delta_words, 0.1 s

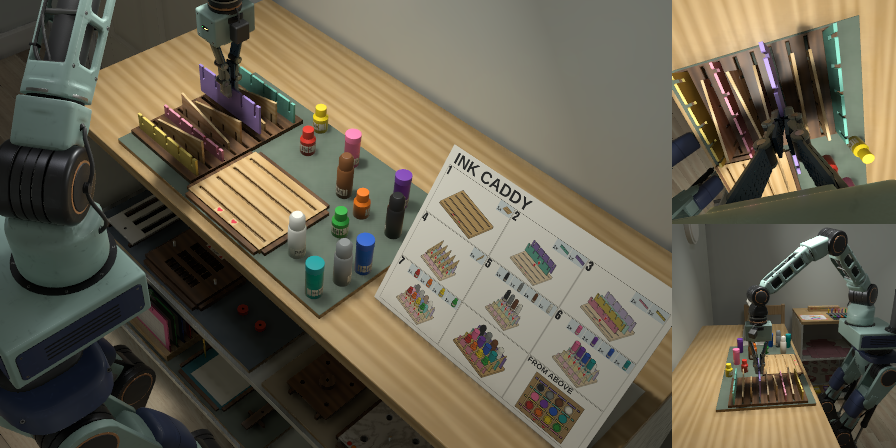R -164 1001 1359, 0 100 1, 72 -1 69, 4. Base. Camera 1910, 4 71 70, 100 -5 0

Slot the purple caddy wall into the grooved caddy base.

R right 13 up 37 near 21 tipaway 0 close 4
